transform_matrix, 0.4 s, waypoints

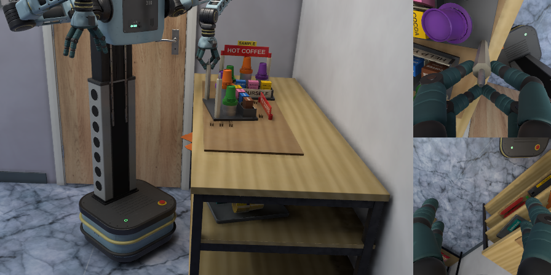R 318 -411 308, 0 0 -100, 0 100 0, 112, tips 19 -66 131, 19 66 131, -19 66 131, -19 -66 131. L 331 206 176, 1 2 -100, -47 -88 -3, 16, tips 19 16 130, 19 -16 131, -19 -5 127, -19 6 127. Base. Camera 1597 -1225 619, -61 70 -39, 74 67 6
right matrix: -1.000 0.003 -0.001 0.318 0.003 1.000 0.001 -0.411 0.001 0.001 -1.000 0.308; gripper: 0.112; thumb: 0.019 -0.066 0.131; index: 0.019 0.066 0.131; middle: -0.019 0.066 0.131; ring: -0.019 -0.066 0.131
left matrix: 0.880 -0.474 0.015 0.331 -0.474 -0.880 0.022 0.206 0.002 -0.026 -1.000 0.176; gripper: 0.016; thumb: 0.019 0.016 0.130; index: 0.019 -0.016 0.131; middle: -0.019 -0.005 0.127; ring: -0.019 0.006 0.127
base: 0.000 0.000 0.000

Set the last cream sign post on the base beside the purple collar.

right matrix: -1.000 0.001 -0.001 0.319 0.001 1.000 0.000 -0.412 0.001 0.000 -1.000 0.308
left matrix: 0.042 -0.999 0.027 0.346 -0.999 -0.042 0.003 0.216 -0.002 -0.027 -1.000 0.175; gripper: 0.002; thumb: 0.019 0.001 0.124; index: 0.019 0.008 0.120; middle: -0.019 0.007 0.120; ring: -0.019 -0.007 0.120
